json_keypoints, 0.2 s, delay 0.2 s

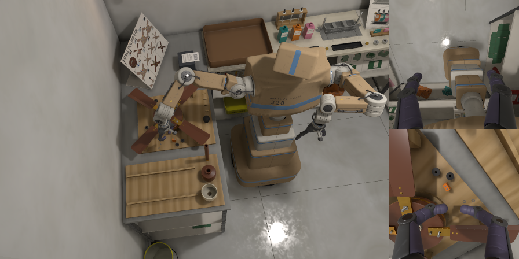R 139 -701 108, 0 1 -100, 71 -70 -1, 22, tips 0 -20 130, 0 19 131. L 282 89 152, 0 0 -100, 0 -100 0, 126, tips 0 75 146, 0 -74 147. Base. Camera 971 -528 1754, -46 -1 -89, 11 99 -7
{"right": {"points": [139.3, -701.6, 227.8, 124.2, -686.2, 107.9, 153.9, -715.7, 107.7], "thumb": [0.0, -19.6, 130.2], "index": [0.0, 18.8, 130.8]}, "left": {"points": [282.2, 88.9, 272.4, 282.0, 16.2, 152.2, 282.0, 162.3, 152.6], "thumb": [0.0, 74.6, 146.0], "index": [0.0, -74.1, 146.5]}, "base": [0.0, 0.0, 0.000]}

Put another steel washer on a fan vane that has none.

{"right": {"points": [139.1, -700.9, 229.1, 124.1, -685.7, 109.2, 153.6, -714.8, 109.0], "index": [0.0, 18.9, 130.7]}, "left": {"points": [282.0, 90.3, 272.4, 281.8, 17.6, 152.2, 281.8, 163.7, 152.6]}, "base": [0.4, -53.9, -0.001]}
